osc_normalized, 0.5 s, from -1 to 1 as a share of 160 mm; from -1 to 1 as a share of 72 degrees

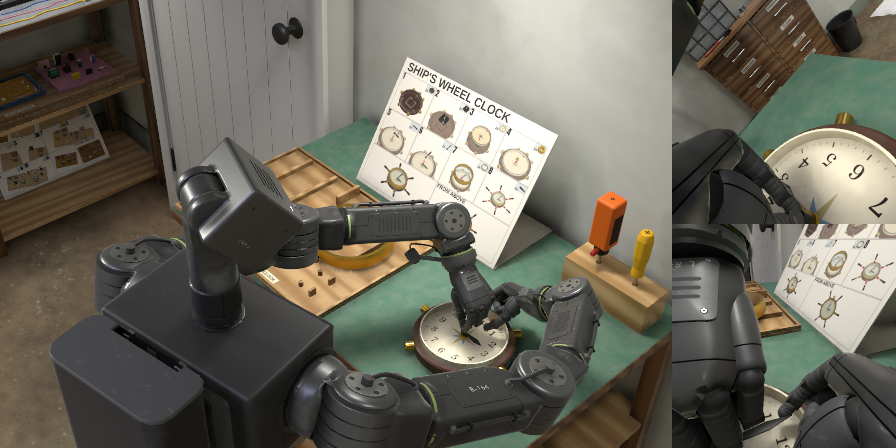R 606 -120 845, -44 51 -74, 76 65 0, 21, tips 13 16 104, 12 63 105, 5 37 62, -8 34 56, -18 33 50. L 556 -104 850, 0 0 -100, 39 92 0, 0, tips 12 -34 103, 14 -42 104, 6 -37 55, -8 -35 49, -18 -34 45. Base. Camera -530 -652 2054, 61 48 -63, 61 -79 -1

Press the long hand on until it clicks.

[-0.007, -0.034, 0.000, 0.000, 0.000, 0.000, 0.49, 0.000, 0.000, 0.000, 0.000, 0.000, 0.000, 0.000, 0.000, 0.000, 0.000, 0.000, 0.000, 0.000, 0.000, 0.000, -0.002, -0.001, -0.002, 0.000, 0.000, 0.000, 0.99, 0.000, 0.000, 0.000, 0.000, 0.000, 0.000, 0.000, 0.000, 0.000, 0.000, 0.000, 0.000, 0.000, 0.000, 0.000, 0.000, 0.000, 0.000]
